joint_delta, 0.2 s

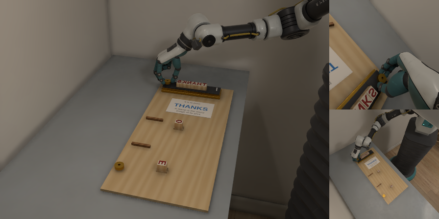R joints -1 50 90 40 -53 16, 445 -534 45, 0 0 -100, 97 -23 0, 18, tips 14 30 124, 24 64 125, 7 63 125, -10 40 62, -21 39 56. Torso joints 398. Base. Camera 774 592 654, -23 -82 -53, -96 26 1

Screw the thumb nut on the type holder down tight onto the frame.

R530422510282393760485t503510498i499494498m500496498r500500497l500500499 B500500500
